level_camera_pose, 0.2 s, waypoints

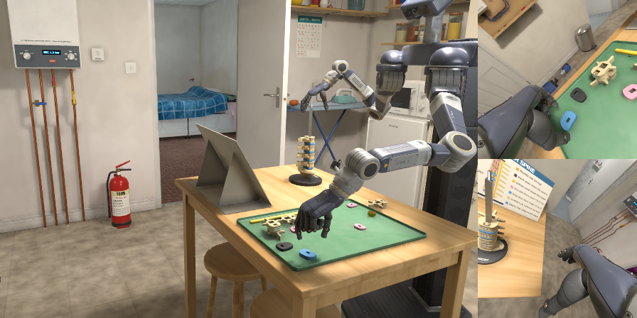R 380 236 1938, 0 100 0, -100 0 -5, 96, tips 15 -12 123, 21 106 124, 4 106 125, -13 107 122, -28 104 102. L 208 465 998, -2 100 7, 98 0 17, 35, tips 15 -13 125, 15 -82 126, 6 -44 75, -10 -40 66, -21 -39 60. Base. Camera 1275, 0 25 97, 100 -1 0
R595559734500600500400500495096t500500500i500500500m500500500r500500500l500500500 L552616499498600507598500517035t500500500i500500500m500500500r500500500l500500500 B500500500

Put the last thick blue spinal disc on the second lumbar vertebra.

L552616499495599511591500541040t500504500i500497500m499500499l500501499
